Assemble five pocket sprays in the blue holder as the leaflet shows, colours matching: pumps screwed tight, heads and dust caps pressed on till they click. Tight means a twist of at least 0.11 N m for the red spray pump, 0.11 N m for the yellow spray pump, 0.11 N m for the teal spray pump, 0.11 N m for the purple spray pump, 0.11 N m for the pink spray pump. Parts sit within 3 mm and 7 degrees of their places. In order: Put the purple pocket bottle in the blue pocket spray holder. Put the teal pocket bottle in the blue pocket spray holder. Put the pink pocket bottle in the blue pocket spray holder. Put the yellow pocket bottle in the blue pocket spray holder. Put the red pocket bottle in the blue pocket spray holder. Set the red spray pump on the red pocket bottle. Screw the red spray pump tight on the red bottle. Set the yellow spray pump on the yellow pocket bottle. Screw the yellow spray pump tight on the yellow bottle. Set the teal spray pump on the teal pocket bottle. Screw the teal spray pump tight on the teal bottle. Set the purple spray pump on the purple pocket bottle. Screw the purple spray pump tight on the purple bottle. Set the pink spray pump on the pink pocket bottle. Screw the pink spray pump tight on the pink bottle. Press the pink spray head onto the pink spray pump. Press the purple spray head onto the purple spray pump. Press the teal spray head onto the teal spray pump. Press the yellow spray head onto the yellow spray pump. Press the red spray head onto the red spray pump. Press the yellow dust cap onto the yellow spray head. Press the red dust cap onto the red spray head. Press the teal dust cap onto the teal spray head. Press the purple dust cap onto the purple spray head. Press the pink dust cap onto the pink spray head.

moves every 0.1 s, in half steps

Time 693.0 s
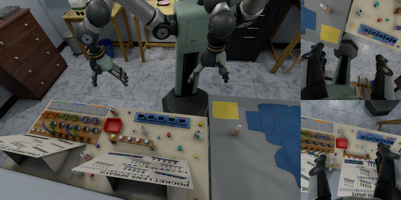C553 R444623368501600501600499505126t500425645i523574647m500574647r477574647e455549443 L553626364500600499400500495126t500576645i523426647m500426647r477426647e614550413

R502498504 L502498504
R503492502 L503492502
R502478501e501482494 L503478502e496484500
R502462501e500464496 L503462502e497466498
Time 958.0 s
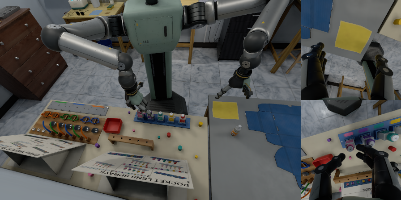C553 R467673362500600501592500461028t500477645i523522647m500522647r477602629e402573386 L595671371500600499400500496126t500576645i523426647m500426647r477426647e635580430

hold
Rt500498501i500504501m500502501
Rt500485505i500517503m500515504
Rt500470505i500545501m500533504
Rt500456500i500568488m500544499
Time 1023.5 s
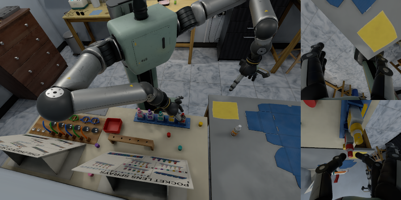C553 R527676351555583510490494599023t500479645i523592638m500519647r477592637e427583310 L615671392501600499414500448126t500576645i523426647m500426647r477426647e622580463

Ri500511492r500512492
Ri500508493r500507494
Rr500504496
Ri500502498
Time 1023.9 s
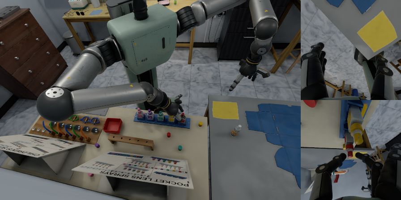C553 R527676351555583510490494599023t500479645i523599633m500519647r477601630e427583310 L615671392501600499414500448126t500576645i523426647m500426647r477426647e622580463

Rt500499500i500502498m500501500r500502499
R508500498500500504500t500496500m500505500
R524502496498498511500e551478501
R542510493496492521500e592464508
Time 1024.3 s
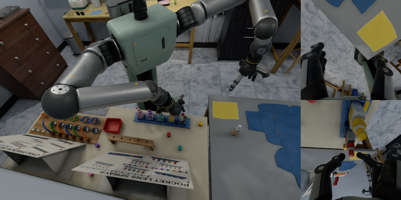C553 R530677351551586511489494599030t500476645i523598633m500523647r477603629e433581310 L615670392501600499414500448126t500576645i523426647m500426647r477426647e622580463

R555518492494488532500t500498500i500503498e626466517
R562524491493486541500e648468531
R558524494491486544500i500504496e649478544
R554528493490486543500i500503497e648492554
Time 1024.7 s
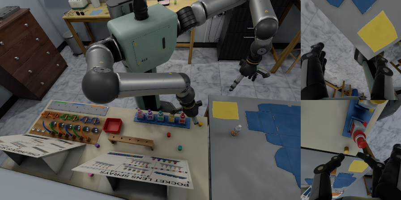C553 R543683349522597509480495598032t500475645i523601631m500524647r477602629e462575316 L615671392501600500414500448126t500576645i523426647m500426647r477426647e622580463

R551532494489486540500e643504566
R546534494490488531500
R540534497492492524500
R524528496494496513500
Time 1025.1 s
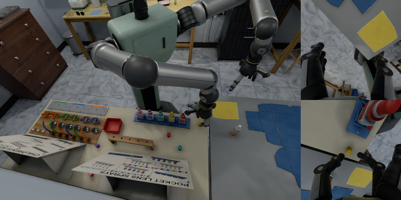C553 R552690348499600504473496596032t500474645i523602629m500524647r477602629e487577329 L615671392501600499414500448126t500576645i523426647m500426647r477426647e622580463

R511518497
R504508498
hold
hold
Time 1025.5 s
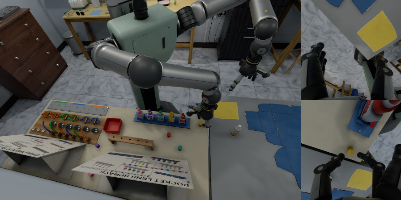C553 R553692347499600503473496596032t500474645i523602629m500524647r477602629e491579332 L615670392501600499414500449126t500576645i523426647m500426647r477426647e622580463

hold
R497510501
R497520501
R497522501
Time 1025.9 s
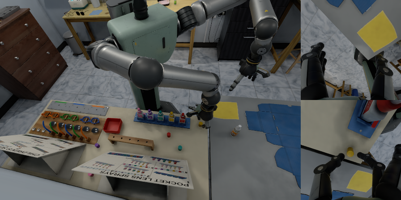C553 R553695347499600503473496596032t500474645i523602629m500524647r477602629e491581331 L615671392501600499414500448126t500576645i523426647m500426647r477426647e622580463

R497520501
R497514501
R497508501
hold
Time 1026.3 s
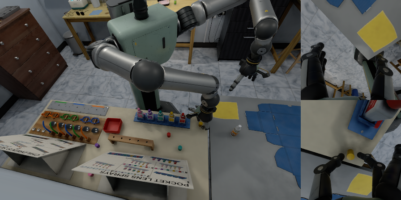C553 R553698347499600503473496596032t500474645i523602629m500524647r477602629e492583331 L615671392501600499414500448126t500576645i523426647m500426647r477426647e622580463

hold
Rt500502500m500498500
Rt500506500m500494500
hold
Rt500506500m500494500
Rt500506500m500494500
